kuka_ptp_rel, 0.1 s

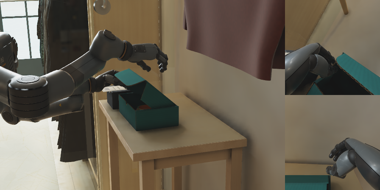R joints 58 65 -53 123 30 -50 101, 630 -46 231, 36 58 -73, 93 -13 35, 26, tips 16 25 123, 25 68 124, 6 68 125, -14 68 121. L joints -5 18 -30 122 -62 -59 138, 553 179 123, 94 -24 -23, -30 -92 -25, 2, tips 19 -41 123, 25 -61 126, 6 -56 125, -13 -49 120. Torso joints 527. Base. Camera 460 -1446 511, 9 96 -26, 99 -10 -3

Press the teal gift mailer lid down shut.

R: PTP_REL {A1 3.41, A2 -2.11, A3 -1.59, A4 -3.19, A5 4.19, A6 0.57, A7 -5.49}
R: GRIP(26.5)
L: PTP_REL {A1 0.03, A2 -0.04, A3 -0.09, A4 -0.26, A5 -0.46, A6 0.04, A7 0.32}
L: GRIP(0.0)
